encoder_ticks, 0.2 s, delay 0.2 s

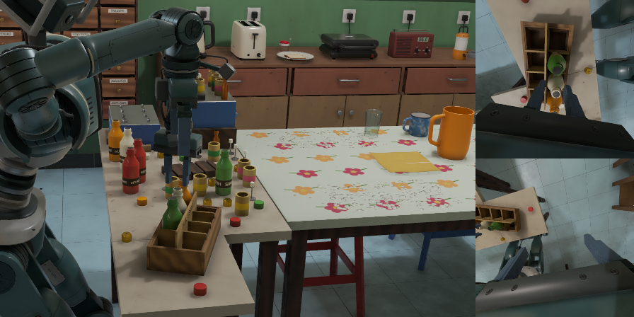R joints 10 118 16 114 -53 100 -151, 305 -371 428, 0 0 -100, 0 -100 0, 110. L joints 111 11 -114 111 -76 65 -26, 347 -6 193, -1 0 -100, -88 48 1, 35. Torso joints 405. Base. Camera 157 -1558 838, 20 91 -35, 98 -20 5
2164,3391,2227,3350,1443,3189,333,110,3307,2174,756,3307,1184,2791,1750,35,405,0,0,2048

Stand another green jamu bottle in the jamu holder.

2164,3391,2227,3350,1443,3189,333,110,3327,2345,732,3316,1190,2838,1615,40,405,0,0,2048
